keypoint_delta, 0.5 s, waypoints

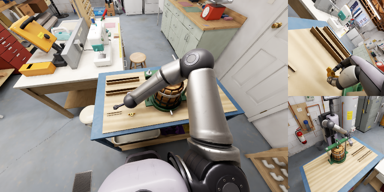R -88 562 338, -1 100 4, -13 -4 99, 8, tips 12 24 104, 13 54 105, 6 37 56, -8 35 50. Base. Head -10 56. Camera 1487, 0 83 56, 100 0 0

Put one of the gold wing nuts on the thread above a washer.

R561386466488499510497499494t501507499i501493499m500500500r500500500 B500500500 E500500
